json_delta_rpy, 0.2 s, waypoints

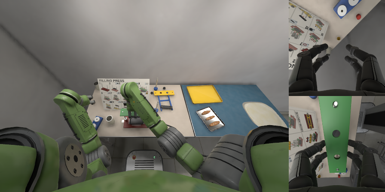R 398 75 1035, -1 1 -100, -100 0 1, 52, tips 18 -34 146, 18 34 146, -18 34 146, -18 -34 146. L 441 401 1092, 43 25 -87, -50 87 0, 45, tips 18 31 147, 18 -31 147, -18 -31 147, -18 31 147. Base. Camera 104 1 1673, 56 0 -83, -1 -100 0

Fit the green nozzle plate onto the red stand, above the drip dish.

{"right": {"position": {"x": 0.1, "y": 0.1, "z": -5.3}, "grip": 0.29, "thumb": {"thumb_x": 0.0, "thumb_y": 22.4, "thumb_z": -6.6}, "index": {"index_x": 0.0, "index_y": -33.7, "index_z": -10.9}, "middle": {"middle_x": 0.0, "middle_y": -33.6, "middle_z": -10.9}, "ring": {"ring_x": 0.0, "ring_y": 33.5, "ring_z": -10.9}}, "left": {"position": {"x": 0.0, "y": -0.1, "z": 0.1}, "thumb": {"thumb_x": 0.0, "thumb_y": 0.1, "thumb_z": 0.0}, "index": {"index_x": 0.0, "index_y": -0.1, "index_z": -0.1}, "middle": {"middle_x": 0.0, "middle_y": -0.1, "middle_z": -0.1}, "ring": {"ring_x": 0.0, "ring_y": 0.1, "ring_z": -0.1}}, "base": {"forward": -0.1, "left": -0.1, "turn_left": 0.0}}
